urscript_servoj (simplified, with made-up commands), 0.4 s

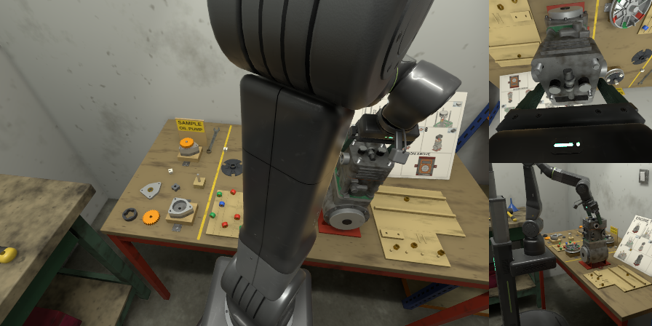R joints 32 9 99 15 54 -40, 400 -232 1109, 38 1 -92, -2 100 0, 105. Torso joints 474. Base. Head 9 46. Camera -90 11 1517, 69 11 -72, 15 -99 0
servoj([0.5566, 0.1523, 1.7236, 0.2561, 0.9475, -0.6900])
rq_move(11)
set_torso([0.474])
set_base([0.000, 0.000, 0.0000])
set_head([0.1511, 0.8000])

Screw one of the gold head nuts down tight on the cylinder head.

servoj([0.5974, 0.0947, 1.6634, 0.2485, 1.0919, -0.7319])
set_head([0.1482, 0.7982])
